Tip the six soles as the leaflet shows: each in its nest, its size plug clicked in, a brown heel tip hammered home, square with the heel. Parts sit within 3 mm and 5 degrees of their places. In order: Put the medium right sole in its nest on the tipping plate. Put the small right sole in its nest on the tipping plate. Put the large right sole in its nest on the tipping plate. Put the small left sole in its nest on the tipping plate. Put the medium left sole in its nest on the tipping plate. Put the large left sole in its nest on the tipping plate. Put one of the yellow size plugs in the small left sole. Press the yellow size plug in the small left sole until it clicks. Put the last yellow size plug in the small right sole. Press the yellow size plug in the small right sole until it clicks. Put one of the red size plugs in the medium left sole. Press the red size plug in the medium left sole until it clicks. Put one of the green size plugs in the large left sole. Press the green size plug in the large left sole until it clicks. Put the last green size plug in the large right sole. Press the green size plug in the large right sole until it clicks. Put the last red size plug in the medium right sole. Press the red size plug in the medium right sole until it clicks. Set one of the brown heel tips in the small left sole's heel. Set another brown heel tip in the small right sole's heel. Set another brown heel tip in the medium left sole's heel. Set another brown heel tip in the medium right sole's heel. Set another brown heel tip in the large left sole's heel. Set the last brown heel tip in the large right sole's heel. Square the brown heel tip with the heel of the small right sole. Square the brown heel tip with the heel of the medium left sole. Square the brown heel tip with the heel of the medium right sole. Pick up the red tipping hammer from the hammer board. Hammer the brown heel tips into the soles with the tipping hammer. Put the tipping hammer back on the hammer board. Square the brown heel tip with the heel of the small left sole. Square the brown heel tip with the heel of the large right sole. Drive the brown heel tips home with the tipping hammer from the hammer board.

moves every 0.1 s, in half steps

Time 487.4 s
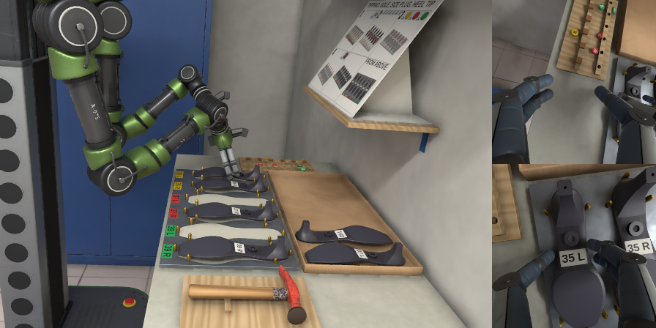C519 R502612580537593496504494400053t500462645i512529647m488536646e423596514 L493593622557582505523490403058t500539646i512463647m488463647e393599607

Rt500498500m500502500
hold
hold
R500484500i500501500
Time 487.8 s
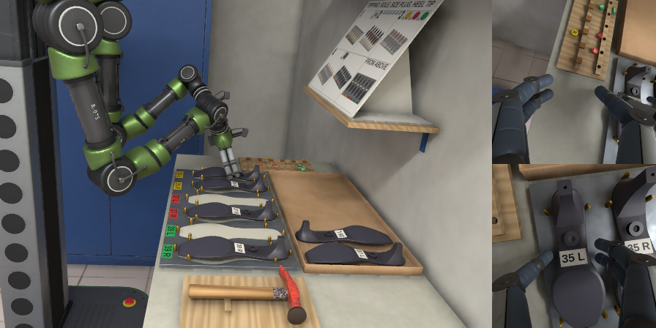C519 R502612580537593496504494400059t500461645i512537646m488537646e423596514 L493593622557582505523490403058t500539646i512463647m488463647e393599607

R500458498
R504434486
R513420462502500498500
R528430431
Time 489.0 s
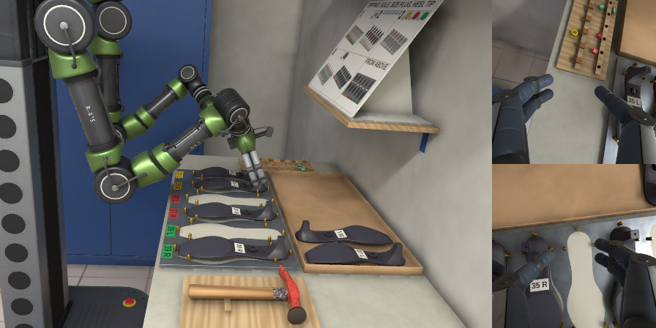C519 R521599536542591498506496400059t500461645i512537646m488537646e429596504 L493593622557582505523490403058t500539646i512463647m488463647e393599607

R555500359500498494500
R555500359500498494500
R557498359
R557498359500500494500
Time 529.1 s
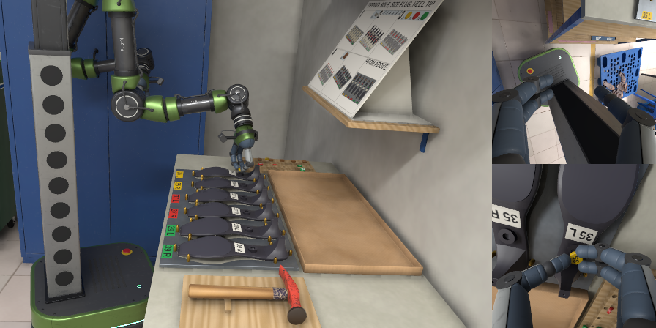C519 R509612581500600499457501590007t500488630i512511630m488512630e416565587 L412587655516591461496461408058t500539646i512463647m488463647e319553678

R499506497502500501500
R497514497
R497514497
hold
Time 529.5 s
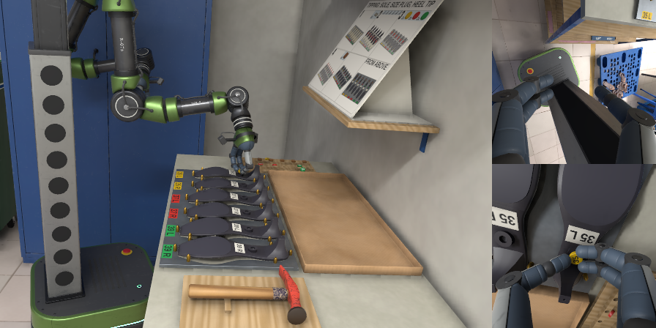C519 R508613580500600500457500590007t500488630i512511630m488512630e416565587 L412587655516591461496461408058t500539646i512463647m488463647e319553678

R498502499501500498500
R498500499
hold
hold
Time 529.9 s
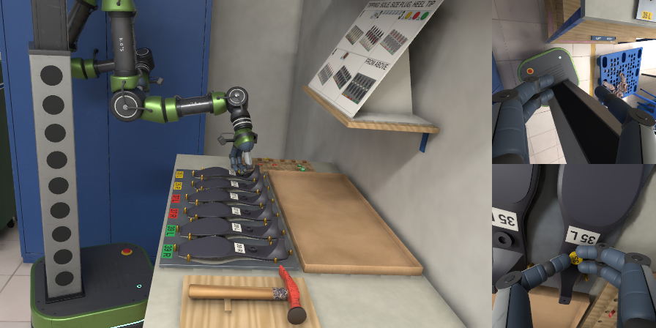C519 R508614580500600501457500590007t500488630i512511629m488512630e415565587 L412587655516591461496461408058t500539646i512463647m488463647e319553678

Rt500502499i500499500m500498499
Rt500500499i500499500m500499500
Rt500498500i500502500m500502500
Rt500497500i500503500m500503500
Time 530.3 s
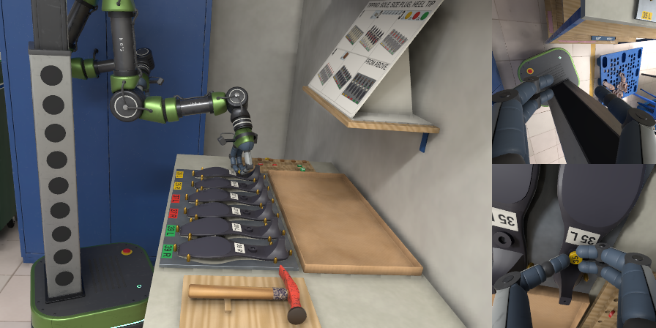C519 R508614580500600501457500590009t500486630i512512630m488513630e415565587 L412587655516591461496461408058t500539646i512463647m488463647e319553678

Rt500496500i500504500m500504500
Rt500495500i500506500m500505500
Ri500504500
Ri500503501m500502500
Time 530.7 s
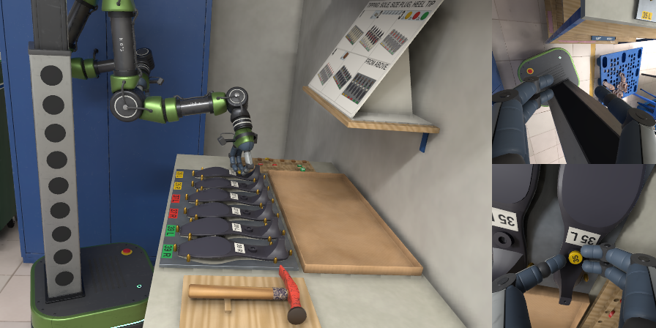C519 R508614580500600501457500590019t500481630i512517630m488518630e415565587 L412587655516591461496461408058t500539646i512463647m488463647e319553678

R498494499
R498486499
R498482499
hold
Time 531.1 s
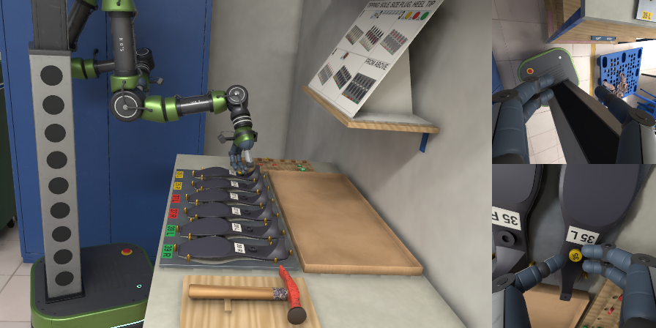C519 R508612580500600501457500590020t500481630i512518631m488518630e415565587 L412587655516591461496461408058t500539646i512463647m488463647e319553678

hold
hold
hold
R489498513
R480498524
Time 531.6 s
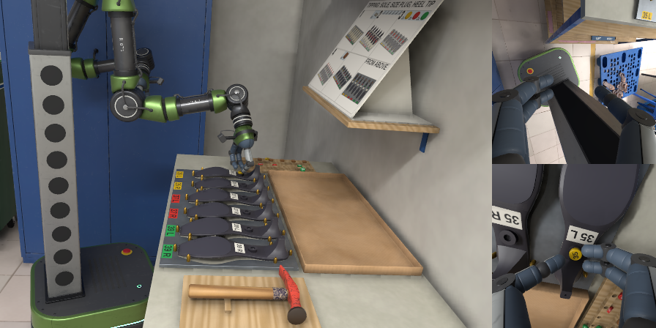C519 R508611581500600501457500590020t500481630i512518631m488518630e415565587 L412587655516591461496461408058t500539646i512463647m488463647e319553678

R477506525499500502500
R485514518
R493520508
R497522503
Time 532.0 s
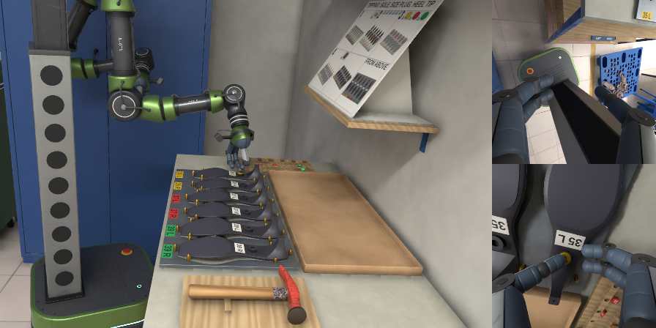C519 R505613584500600500457500590020t500481629i512518631m488518630e413565587 L412587655516591461496461408058t500539646i512463647m488463647e319553678

R499520502
hold
R497516503
Rt500499503
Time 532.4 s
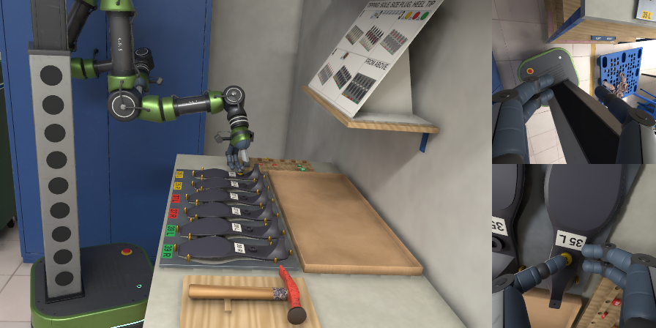C519 R506613583501600500457501590019t500482627i512518631m488518630e413565587 L411587655516591461496461408058t500539646i512463647m488463647e319553678

hold
Rt500499504
hold
R497500503t500498504
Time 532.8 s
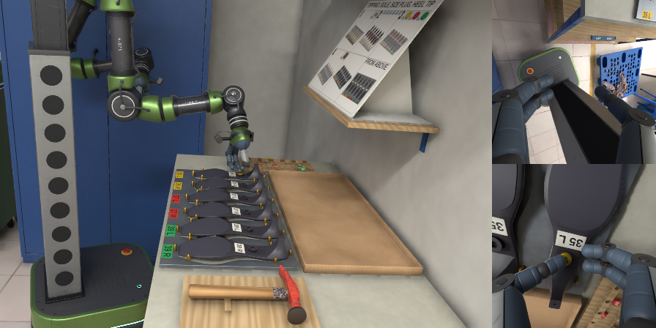C519 R506613583501600499457501590019t500482628i512518631m488518630e413565587 L411587655516591461496461408058t500539646i512463647m488463647e319553678

R497478503t500498504
R504456512501494503500
R516438530502486501500
R531442553500474500500t500500499
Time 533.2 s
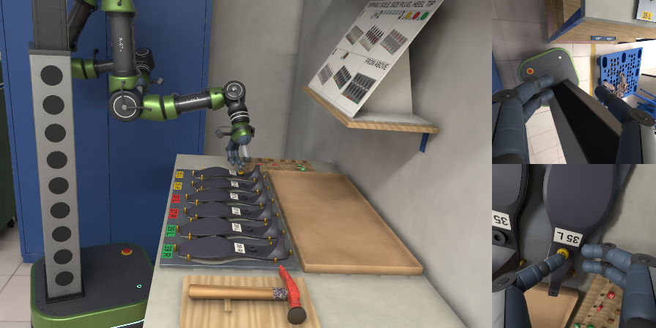C519 R506608585500600500455500589021t500480632i512518631m488518630e414565587 L412587655516591461496461408058t500539646i512463647m488463647e319554678

R544462575500464500500t500501498
R552484591500456500500t500501498
R558498600500452500500
R559502602502450501500
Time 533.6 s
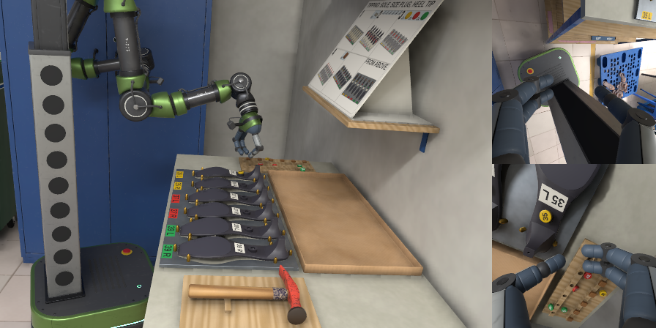C519 R514604598500600499436500577020t500481630i512518631m488518630e422565589 L412587655516591461496461408058t500539646i512463647m488463647e319553679

R559504602502450501500
R559504602503450499500
R559502602501450498500
R557506602501452498500
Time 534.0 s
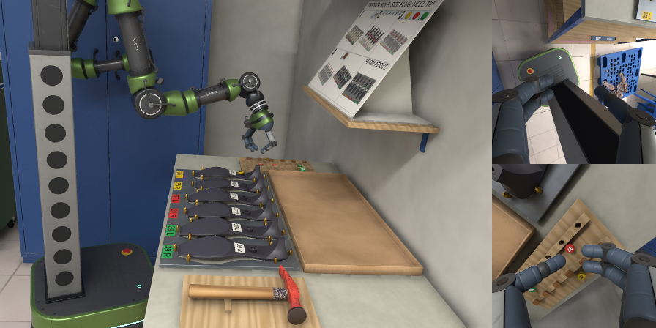C519 R523605613499600500419500559020t500481630i512518631m488518630e430563594 L412587655516591461496461408058t500539646i512463647m488463647e319553679

R556512599501452498500
R546528585503460499500
R532544560503472499500
R516544532503484499500
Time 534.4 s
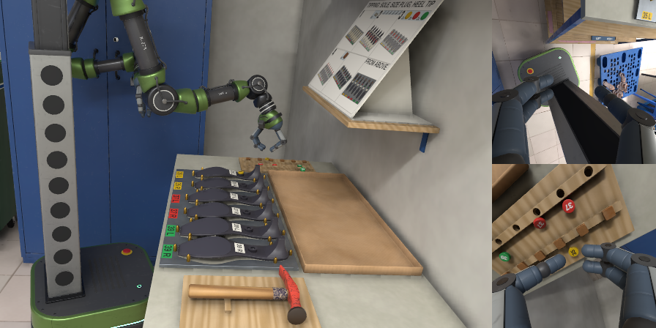C519 R531608628499600499407500537020t500481630i512518631m488518630e438561599 L412587655516591461496461408058t500539646i512463647m488463647e319553678

R506530513
hold
hold
hold
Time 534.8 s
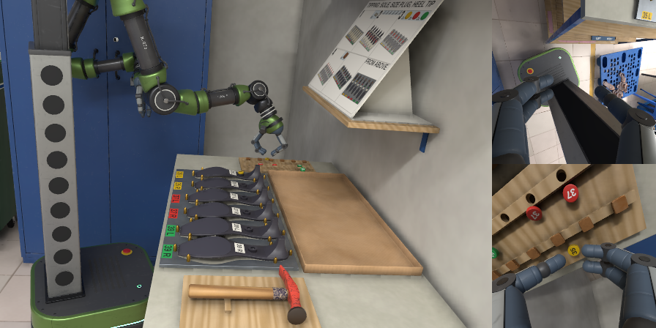C519 R533613631500600500406500533020t500481630i512518631m488518630e439560599 L412587655516591461496461408058t500539646i512463647m488463647e319553679

hold
R499510497
R500520496
R500526494
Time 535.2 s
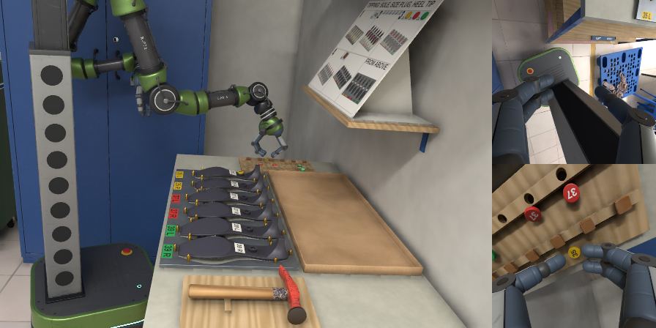C519 R533615631500600500406500533020t500481630i512518631m488518630e439561599 L412587655516591460496461408058t500539646i512463647m488463647e319553678

R500526496
R501518498
hold
hold
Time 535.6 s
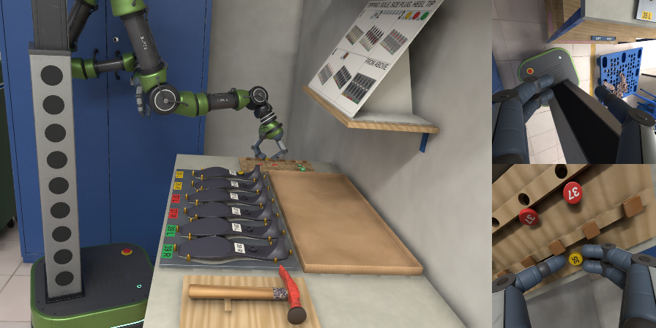C519 R533618630500600500406500533020t500481630i512518631m488518630e439561599 L412587655516591461496461408058t500539646i512463647m488463647e319553678

R498500499
hold
hold
hold
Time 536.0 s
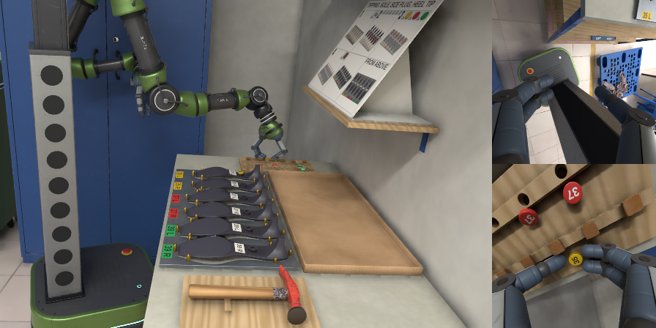C519 R533618630500600500406500533020t500481630i512518631m488518630e439561599 L412587655516591461496461408058t500539646i512463647m488463647e319553678

hold
hold
Rt500505500i500496500m500496500
Ri500495500m500495500
Rt500505500i500495500m500495500
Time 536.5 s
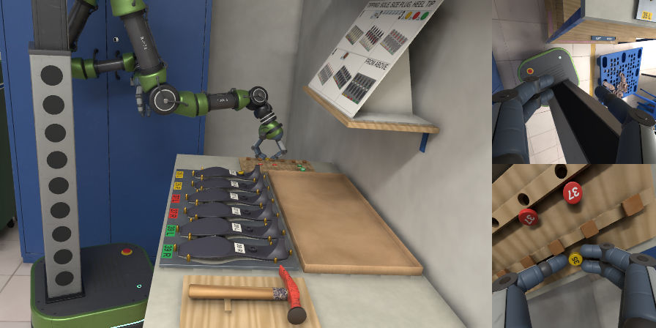C519 R533618630500600500406500533014t500484630i512515631m488515631e439561599 L412587655516591461496461408058t500539646i512463647m488463647e319553678

Rt500505500i500495500m500495500
Rt500501500i500495500m500499500
Ri500495500
Rt500502498i500499499m500498499
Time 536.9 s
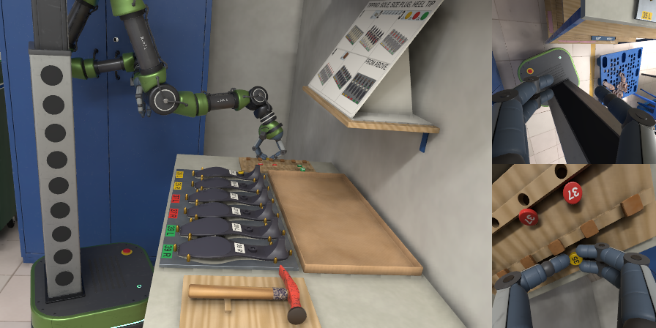C519 R533618630500600500406500533009t500486630i512511631m488513631e439561599 L412587655516591461496461408058t500539646i512463647m488463647e319553678

Rt500505497i500499498m500496498
R498496499m500497499
R498476499i500499499
R497452497498502499500t500503499m500497499
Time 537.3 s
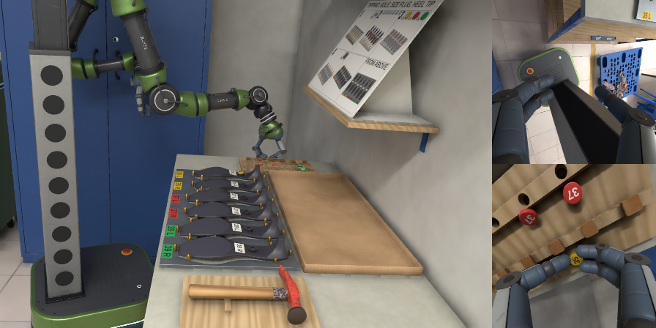C519 R533617630500600500406500533008t500487629i512511630m488513631e439561599 L412587655516591461496461408058t500539646i512463647m488463647e319553678

R490436475498508499500
R482436448500516500500
R472450412500526500500i500498499
R465466386500534500500m500496498
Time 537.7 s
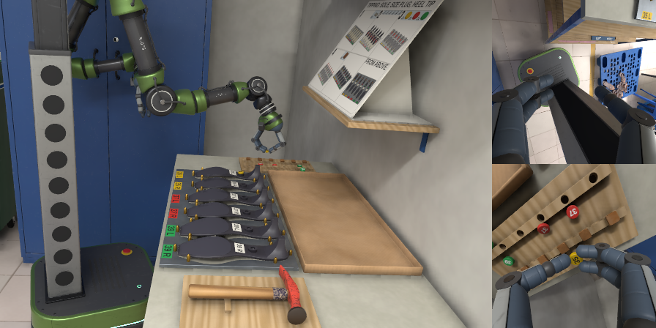C519 R531608624500600500408500540008t500487629i512511630m488513631e436562597 L412587655516591460496461408058t500539646i512463647m488463647e319553678

R458480370500540500500t500504498
R457486363500542500500
R455488362500544500500
R456490360499544502500
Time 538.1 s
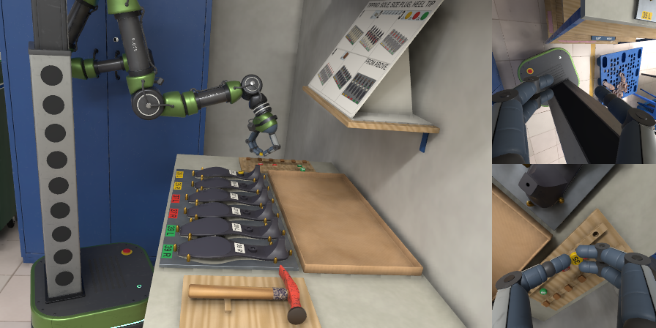C519 R525605603501600501419500559007t500488629i512511630m488513631e428564591 L412587655516591460496461408058t500539646i512463647m488463647e319553678

R454492360497544501500
R454494360497544501500
R453496362498542499500
R455500362498542499500
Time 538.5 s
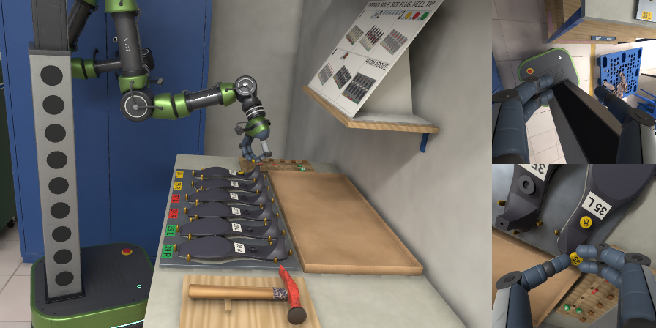C519 R518604580500600500436500577007t500488629i512511630m488513631e422565587 L412587655516591460496461408058t500539646i512463647m488463647e319553678

R457508367498542499500
R460520377497538501500
R469536409499528502500
R481546445
